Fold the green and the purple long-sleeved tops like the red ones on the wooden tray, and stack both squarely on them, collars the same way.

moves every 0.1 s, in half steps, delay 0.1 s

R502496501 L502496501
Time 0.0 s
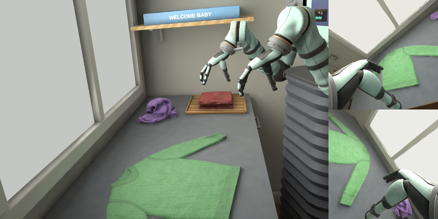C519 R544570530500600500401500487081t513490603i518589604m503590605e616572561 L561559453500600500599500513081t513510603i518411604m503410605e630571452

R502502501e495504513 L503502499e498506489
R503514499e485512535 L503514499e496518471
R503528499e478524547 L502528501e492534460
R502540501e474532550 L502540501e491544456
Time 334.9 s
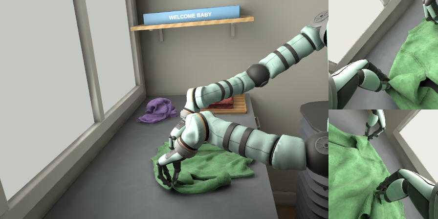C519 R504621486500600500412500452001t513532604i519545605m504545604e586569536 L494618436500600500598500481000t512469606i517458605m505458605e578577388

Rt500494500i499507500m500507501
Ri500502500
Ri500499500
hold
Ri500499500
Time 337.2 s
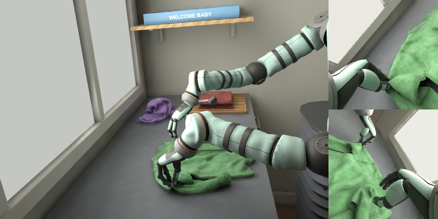C519 R506607492500600500412500452030t513518604i518561605m503561606e587569546 L494618436500600500598500481000t512469606i517458605m505458605e578577388

R522480549
R522480553e516500549
R525482557
R526484561
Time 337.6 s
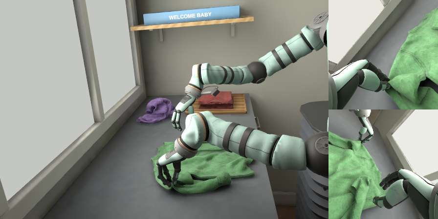C519 R510602503500600500412500452030t513518604i518561605m503561606e591570556 L494618436500600500598500481000t512469606i517458605m505458605e578577388

R528488566
R531488570
R532490574
R533492577
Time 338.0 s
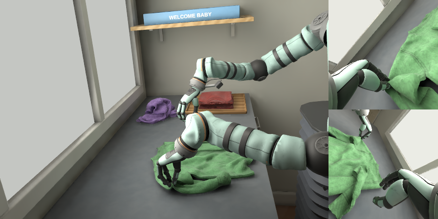C519 R516600518499600500412500452030t513518604i518561605m503561606e597571569 L494618436500600500598500481000t512469606i517458605m505458605e578577388

R531494572
R527494564
R520496544
R512498526
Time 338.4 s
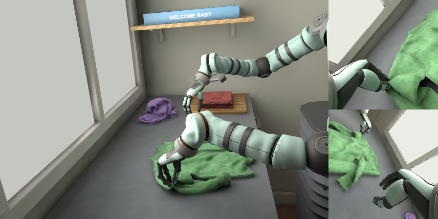C519 R522599534499600500412500452030t513518604i518561605m503561606e606570580 L494618436500600500598500481000t512469606i517458605m505458605e578577388

R506496513
hold
R503498499
hold
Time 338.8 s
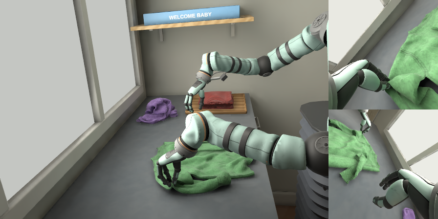C519 R524599537500600500412500452030t513518604i518561605m503561606e608570582 L494618436500600500598500481000t512469606i517458605m505458605e578576388

hold
hold
hold
R501498498
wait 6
R504498491
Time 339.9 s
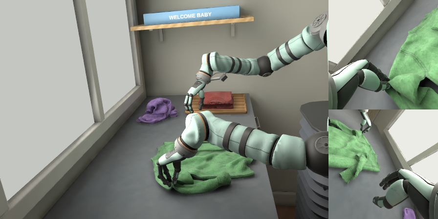C519 R523599537500600500412500452030t513518604i518561605m503561606e607570582 L494618436500600500598500481000t512469606i517458605m505458605e578576388

R504500478
R505504464
R507510453500502500500
R508516450500504500500
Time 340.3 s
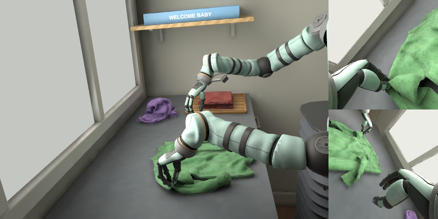C519 R524600533500600500412500452030t513518604i518561605m503561606e606571580 L494618436500600500598500481000t512469606i517458605m505458605e578576388

R508520450499504502500
R509524454499504502500
R507526460500506500500
R506530466500506500500
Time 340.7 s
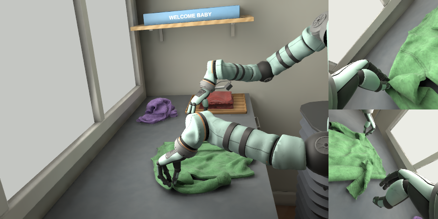C519 R525605522500600500411500455030t513518604i518561605m503561606e605575574 L494618436500600500598500481000t512469606i517458605m505458605e578576388

R506532468500506500500
R506538472500506500500
R506544479500506500500
R504546489
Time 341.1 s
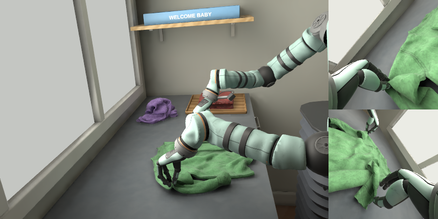C519 R526613515500600500409500459030t513518604i518561605m503561606e606580569 L494618436500600500598500481000t512469606i517458605m505458605e578576388

R503544499
R502532501
R502518501
R502508501
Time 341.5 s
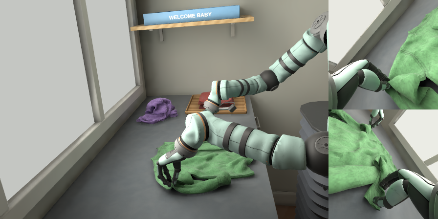C519 R526623513500600500408500460030t513518604i518561605m503561605e607583566 L494618436500600500598500481000t512469606i517458605m505458605e578576388

hold
hold
hold
Rt500504500i500496500m500495500
hold
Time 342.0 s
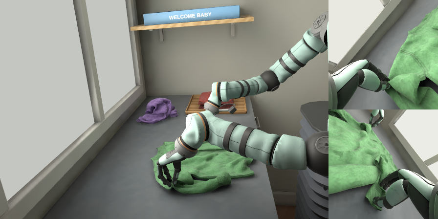C519 R526624513500600500408499460029t513518604i518560605m503560605e608583566 L495618436500600500598500481000t512469606i517458605m505458605e578576388

Rt500504500i500496500m500495500
Rt500504500i500495500m500495500
Rm500495500
Rt500504500i500495500m500495500
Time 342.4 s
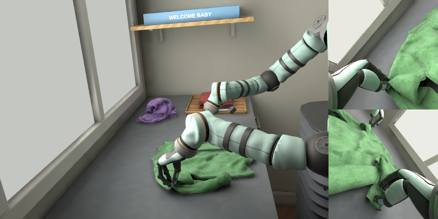C519 R526624513499600500408499460021t513523604i518558605m503555605e608583566 L494618436500600500598500481000t512469606i517458605m505458605e578576388

Ri500498500m500495500
Rt500503500i500499500m500494500
Rt500504500m500494499 L502496501
Rm500494499
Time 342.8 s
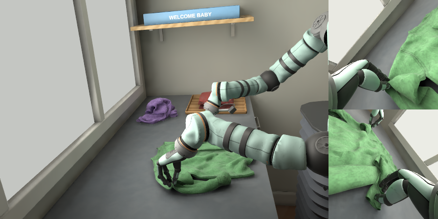C519 R526623513499600500408499460015t513526604i518557606m503550606e608583566 L495618436500600500598500481000t512469606i517458605m505458605e578576388

Rt500504500m500494499
Rt500504500m500495500
Rt500504500m500495500
Rt500504500m500495500
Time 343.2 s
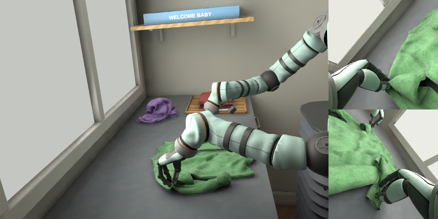C519 R526624513499600500408499460008t513530604i518558606m503544605e608583566 L495618436500600500598500481000t512469606i517458605m505458605e578576388

Rt500504500m500494500
Rt500504500
Rt500505500
Rt500506500m501498499
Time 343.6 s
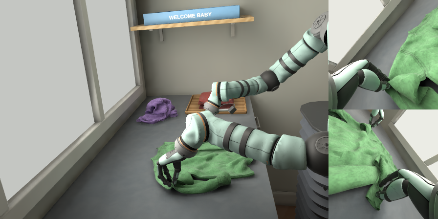C519 R526623513499600500408499460004t513533605i518557606m503541607e608583566 L495618436500600500598500481000t512469606i517458605m505458605e578576388

Rt500507499
Rt500508498i500496499m501496498
Rt500513495i500491498m501493497
Rt501520491i499486496m501490495
Rt501520490i499486496
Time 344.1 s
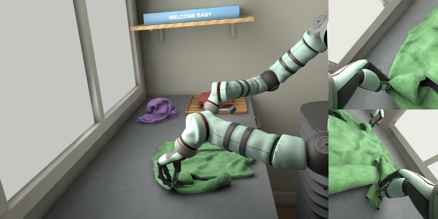C519 R526624513499600500408499460000t515538605i518555605m504541607e608583566 L495618436500600500598500481000t512469606i517458605m505458605e578576388

Rm500492495
Rt500515492
hold
Rm500498499
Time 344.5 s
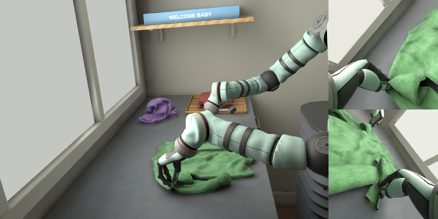C519 R526624513500600500408500460000t514543602i517553605m504533602e608583566 L495618436500600500598500481000t512469606i517458605m505458605e578576388

hold
hold
Rt501513493
hold
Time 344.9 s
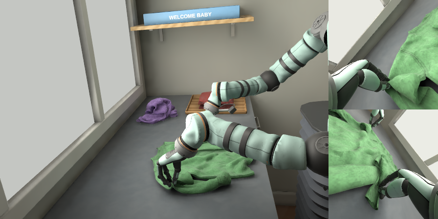C519 R526624513500600500408500460000t514544602i517553605m504532602e608583566 L495618436500600500598500481000t512469606i517458605m505458605e578576388

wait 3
R504498501
R504494501
R502484501500502500500
R503474499500504500500
R504470495500506500500
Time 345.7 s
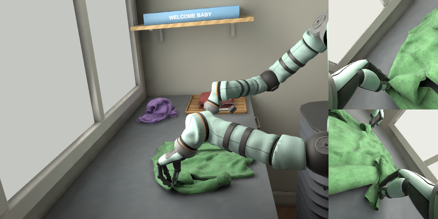C519 R526622513500600500408500461000t514544602i517553605m504532602e608583566 L494618436500600500598500481000t512469606i517458605m505458605e578577388

R507468492500508500500
R511472487500514500500
R515476482500520500500
R521478474500524500500
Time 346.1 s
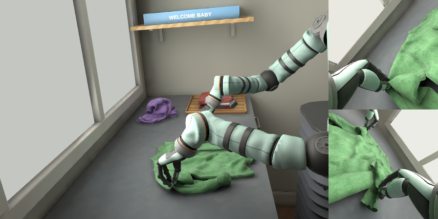C519 R527617511500600500405500468000t514544602i517553605m504532602e607583565 L494618436500600500598500481000t512469606i517458605m505458605e578576388

R524480471500528500500
R527484469500530500500
R527490469500530500500
R523494468500528500500
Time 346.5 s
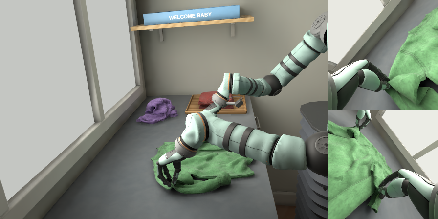C519 R532613505500600500401500488000t514544602i517553605m504532602e608587558 L494618436500600500598500481000t512469606i517458605m505458605e578576388

R521496467500526500500
R521500467500526500500e500512455
R519504467502528501500e494502466
R518506468500526500500e491498469
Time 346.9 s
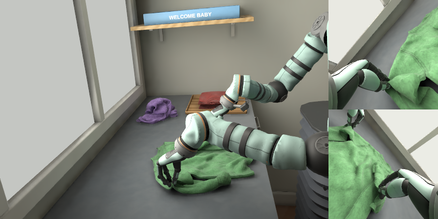C519 R537613498500600499400500509000t514544602i517553605m504532602e609591548 L494618436500600500598500481000t512469606i517458605m505458605e578577388

R518506470500524500500e491498469
R517510472500522500500e496502464
R514512473500520500500
R516516476500518500500
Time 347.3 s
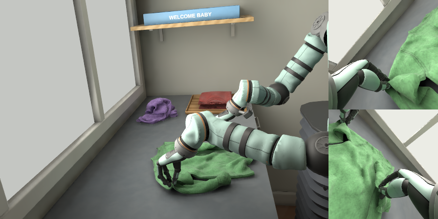C519 R540615491499600500404499528000t513544602i517553605m504532602e608592541 L494618436500600500598500481000t512469606i517458605m505458605e578576388

R514518480500516500500
R512520485500512500500
R511520489500508500500
R507512494
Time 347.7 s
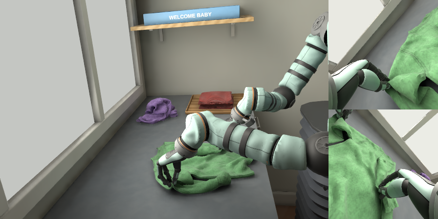C519 R543619486500600500408500540000t513544602i517553605m504532602e611594533 L494618436500600500598500481000t512469606i517458605m505458605e578576388

R503506497500502500500
R503502499
hold
hold
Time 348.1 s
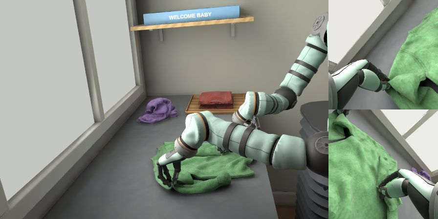C519 R543622485500600501409500542000t513544602i517553605m504532602e612594532 L494618436500600500598500481000t512469606i517458605m505458605e578576388

hold
hold
hold
R503496503
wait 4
R501494498500502500500
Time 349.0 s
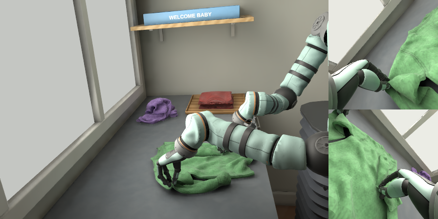C519 R543622485500600501409500542000t513544602i517553605m504532602e612594532 L494618436500600500598500481000t512469606i517458605m505458605e578576388

R502490494500506500500
R502488490500508500500e492494486
R502488488500510500500e488492487
R501492485499510502500e488490487
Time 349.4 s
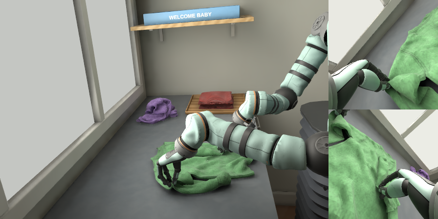C519 R543620483500600501411500546000t513544602i517553605m504532602e611593530 L494618436500600500598500481000t512469606i517458605m505458605e578576388

R499498487499508502500e488490487
R499502487500508500500e488490487
R501504487500508500500e487490489
R500506489498506499500e488490493
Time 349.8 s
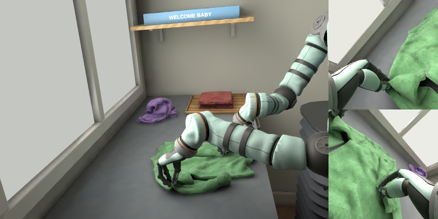C519 R543621480500600500415499552000t513544602i517553605m504532602e609592526 L494618436500600500598500481000t512469606i517458605m505458605e578576388

R500504494498504499500e488490498
R501502498
hold
hold
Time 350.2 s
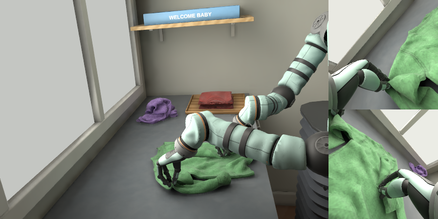C519 R542622478500600500416500554000t513544602i517553605m504532602e607590526 L494618436500600500598500481000t512469606i517458605m505458605e578576388

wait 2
Rt501509495i500490497m500502501
Rt500497499i500495498m499510502
Rt500483502i500501500m499520503
Rt499478503i500504501m499523504
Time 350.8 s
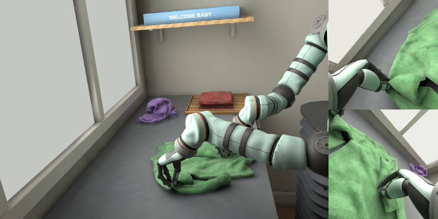C519 R542622478500600500416500554000t514543602i518552605m504535602e607590526 L494618436500600500598500481000t512469606i517458605m505458605e578576388

Rt499477503i500505501m499518503
Rt499488501m500509501
Rt500496500i500501500
hold
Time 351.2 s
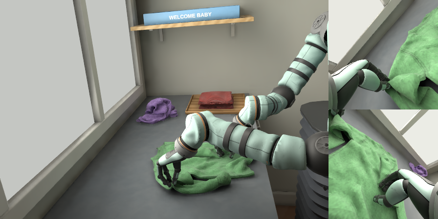C519 R542622478500600500416500554023t513521605i518557606m503555605e607590526 L494618436500600500598500481000t512469606i517458605m505458605e578576388

Rt500501500
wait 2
R504494501
R504490501e490494505 L503494503
R504484501e486492508 L504492506500502500500
R503476503500498500500e487492506 L503490508500504500500
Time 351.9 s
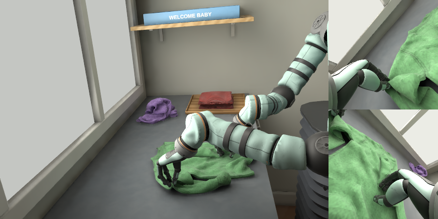C519 R543621478500600500416500554022t513522604i518557606m503556605e606590526 L495617436500600500598500481000t512469606i517458605m505458605e578576388

R504472501500496500500e486490510 L505486508500506500500
R505470504500494500500e484488515 L507482511500508500500
R505468510500492500500e488492519 L507480515500510500500
R504468517500488500500 L505476521500512500500
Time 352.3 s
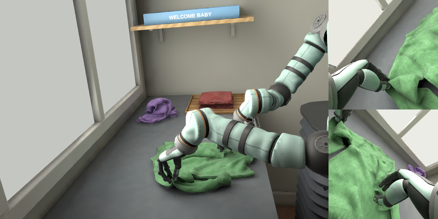C519 R543616479500600500414500551022t513522604i518557606m503556605e604588528 L495615437500600500597500477000t512469606i517458605m505458605e577576388

R506470524500484500500 L506472524500516500500
R508472531500482500500 L505470526500518500500
R509474538500480500500 L505470527500516500500
R510476542500480500500 L506472528500516500500
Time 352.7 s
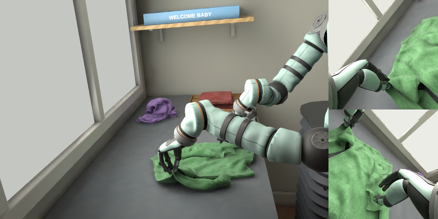C519 R544610483500600500409500541022t513522604i518557606m503556605e604588535 L496610442500600500594500466000t512469606i517458605m505458605e575574388

R509478544502478501500 L508474529500518500500
R511480545502478501500 L508478529500518500500
R509482544500480500500 L506484530500516500500
R509484544500482500500 L506490530500516500500
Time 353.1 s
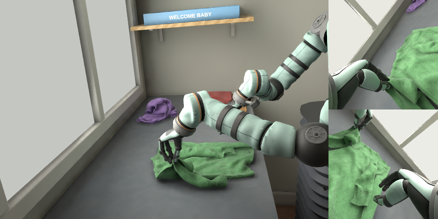C519 R546606493499600500403499525022t513522604i518557606m503556605e605588548 L497605448500600500589500454000t512469606i517458605m505458605e573571390

R510484542501482498500 L508494531500514500500
R510484542501482498500 L508496531500514500500
R511486545500482500500 L508498531502514501500
R513486545500482500500 L509500531502514501500
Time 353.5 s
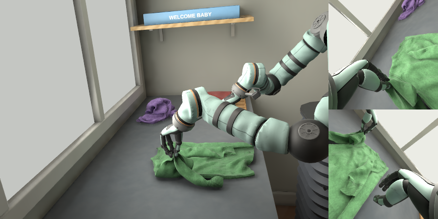C519 R547603502500600500401500511022t513522604i518557606m503556605e607585560 L498605455500600499583499444000t512469606i517458605m505458605e571571393

R512486547500482500500 L509500533500512500500
R510488547500482500500 L507502533500512500500
R509490544500482500500 L509502533500512500500
R510490540500484500500 L509504533500512500500
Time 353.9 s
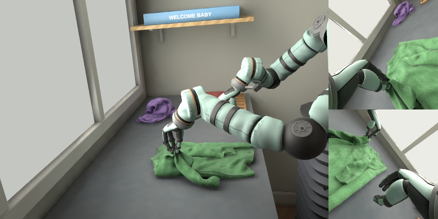C519 R549600513499600500400499497022t513522604i518557606m503556605e611582573 L499606462500600500577500436000t512469606i517458605m505458605e569571397

R510492536500486500500 L507504533500512500500
R508494531501488498500 L509504533500510500500
R505494526500490500500 L509506531500508500500
R506496519500490500500 L509508533502510501500
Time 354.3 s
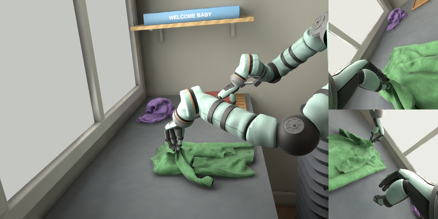C519 R551599521500600500401500486022t513522604i518557606m503556605e616578582 L500607470501600500571499429000t512469606i517458605m505458605e568571402

R506498517500490500500 L509512533502508501500
R504498517500492500500 L509516531500508500500
R504498512500494500500 L508518529499506502500
R505496510500496500500 L507518526499506502500
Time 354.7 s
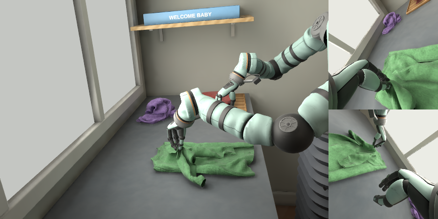C519 R551599525499600500402499479022t513522604i518557606m503556605e620576586 L502610476501600500567500425000t512469606i517458605m505458605e567572407

R504496506500496500500 L507516520500504500500
R503498503 L507512515
L505506508500502500500
L504502506
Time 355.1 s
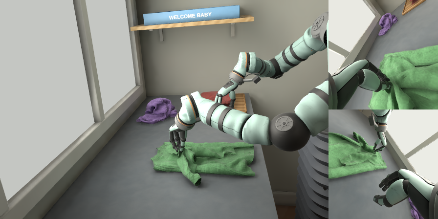C519 R552599527500600500403500476022t513522604i518557606m503556605e621575588 L503615482500600500564500423000t512469606i517458605m505458605e568574411

hold
hold
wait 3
R501496496
L501498498
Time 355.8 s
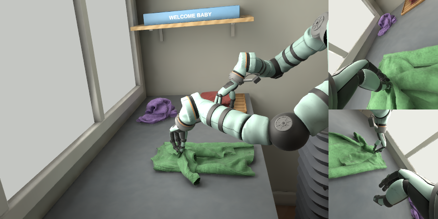C519 R552599527500600500403500476022t513522604i518557606m503556605e621575588 L503616483500600500563500422000t512469606i517458605m505458605e568574412

hold
hold
L503496503
L503496508
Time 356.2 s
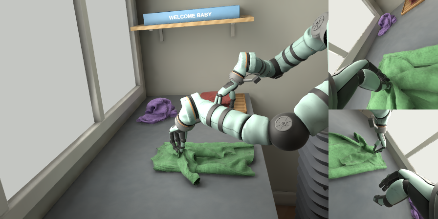C519 R552599527500600500403500476022t513522604i518557606m503556605e621575587 L503616483500600500563500422000t512469606i517458605m505458605e568574412

L504496512
L504496517
L506498519
L505498521
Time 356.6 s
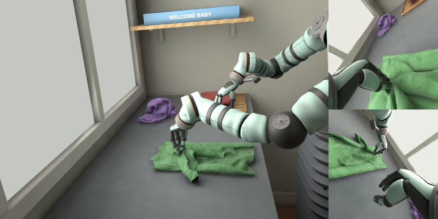C519 R552599527500600500403500476022t513522604i518557606m503556605e621575587 L504616486500600500563499422000t512469606i517458605m505458605e567573414

L505496521
L506496519
L506498519
L506498519
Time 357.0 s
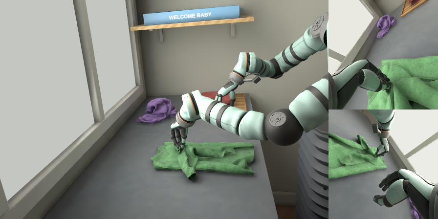C519 R552599527500600500403500476022t513522604i518557606m503556605e621575587 L504616491500600500563499422000t512469606i517458605m505458605e567573418

L505496515
L505496510
hold
hold
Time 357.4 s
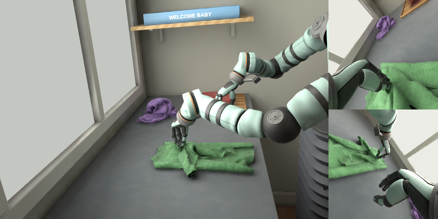C519 R552599527500600500403500476022t513522604i518557606m503556605e621575587 L505616494500600499563499422000t512469606i517458605m505458605e567573420

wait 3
L504500501
L505506504
L505508504
L505510504
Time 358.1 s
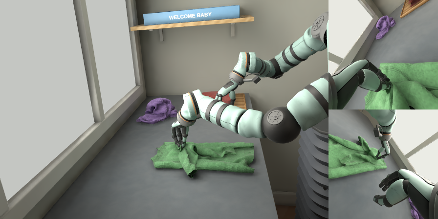C519 R552599527500600500403500476022t513522604i518557606m503556605e621575587 L505617495500600500563500422000t512469606i517458605m505458605e567573421

L505510504
L505506504
L506502502
hold
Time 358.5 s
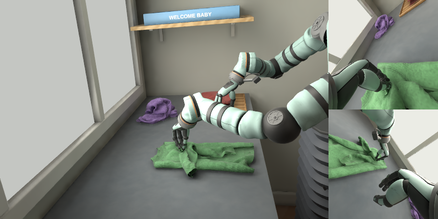C519 R552599527500600500403500476022t513522604i518557606m503556605e621575587 L506619496500600499563499422000t512469606i517458605m505458605e568574422

hold
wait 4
Lt502484494i500507497m499501498
Lt501499498i501493500m499491500
Lt501509499i500485501m499487500
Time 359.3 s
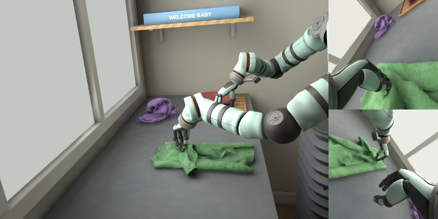C519 R552599527500600500403500476022t513522604i518557606m503556605e621575587 L506620496500600500563500422000t512468605i518457606m504457605e568574422

Lt501512499i500484499m499485500
Lt501512500m499490500
Lt500506500i500496499m500496500
Lt500502500
